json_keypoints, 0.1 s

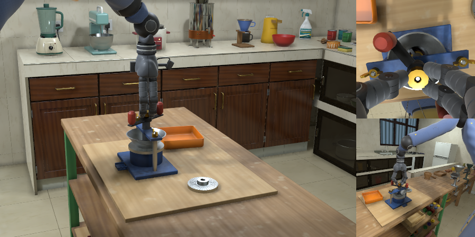R 717 -42 200, 0 1 -100, -25 -97 -1, 18, tips 0 -21 175, 15 20 177, -15 21 177. Base. Camera 206 -1338 616, 41 86 -30, 90 -43 2
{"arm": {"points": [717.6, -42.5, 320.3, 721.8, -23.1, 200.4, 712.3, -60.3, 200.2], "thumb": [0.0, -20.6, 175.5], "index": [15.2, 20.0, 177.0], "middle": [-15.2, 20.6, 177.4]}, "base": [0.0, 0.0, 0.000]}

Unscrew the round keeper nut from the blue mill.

{"arm": {"points": [714.9, -41.1, 321.6, 712.4, -28.5, 201.7, 716.9, -51.7, 201.5], "thumb": [0.0, -8.5, 171.3], "index": [15.2, 11.4, 174.2], "middle": [-15.2, 10.6, 173.7]}}
